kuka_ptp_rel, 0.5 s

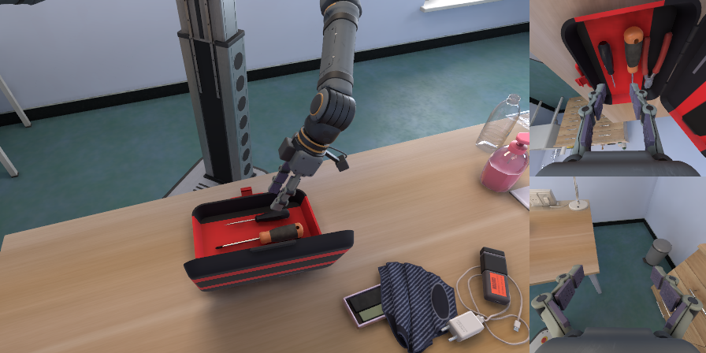R joints 5 25 101 54 -51 146, 613 -231 319, 75 43 -50, 52 -86 4, 106. L joints -16 55 70 92 -58 90, 381 497 113, 28 -35 -89, 83 55 5, 41. Torso joints 871. Camera 842 727 692, -61 -34 -71, -47 88 -2

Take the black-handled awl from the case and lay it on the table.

L: PTP_REL {A1 -1.20, A2 -0.78, A3 -0.77, A4 1.91, A5 1.16, A6 0.00}
